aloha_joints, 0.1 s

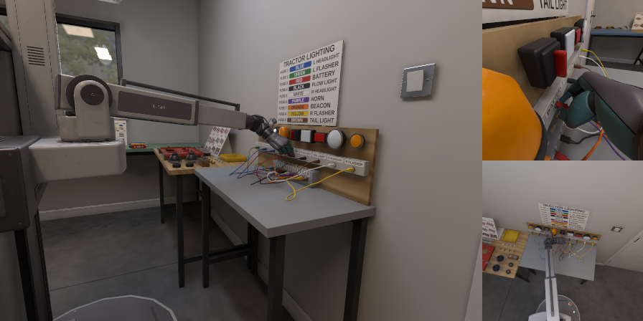R joints -8 84 244 -51 -68 134, 884 -31 913, 63 -10 -77, -15 -99 0, 0, tips 11 42 120, 15 67 123, 7 33 70, -8 29 65, -17 31 57. Torso joints 633. Base. Camera 20 -864 1074, 56 81 -17, 83 -56 2
[-0.138, 1.467, 0.244, -0.894, -1.186, 2.333, 0.00, 0.011, 0.042, 0.120, 0.015, 0.067, 0.123, 0.007, 0.033, 0.070, -0.008, 0.029, 0.065, -0.017, 0.031, 0.057, 0.633, 0.000, 0.000, 0.000]

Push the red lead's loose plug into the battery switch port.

[-0.134, 1.468, 0.240, -0.893, -1.181, 2.328, 0.00, 0.012, 0.043, 0.119, 0.015, 0.068, 0.123, 0.007, 0.033, 0.071, -0.008, 0.029, 0.063, -0.016, 0.031, 0.058, 0.633, 0.000, 0.000, 0.000]
